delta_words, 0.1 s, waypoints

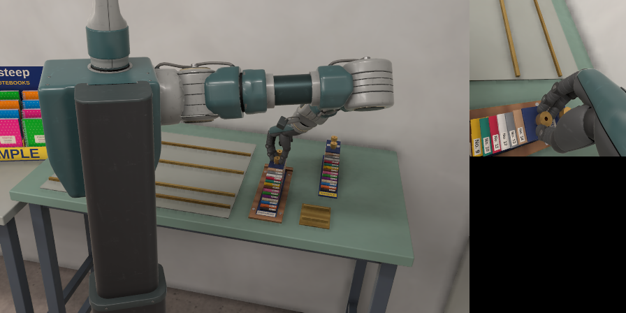R 158 689 1266, 0 100 0, -62 -1 78, 12, tips 13 34 124, 23 61 125, 6 61 125, -10 43 56, -22 41 51. Base. Camera 768, 2 48 88, 100 -4 0

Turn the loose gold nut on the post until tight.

R near 1 close 2t499500500i500501500m500501500r500499501l501500501 B500499500
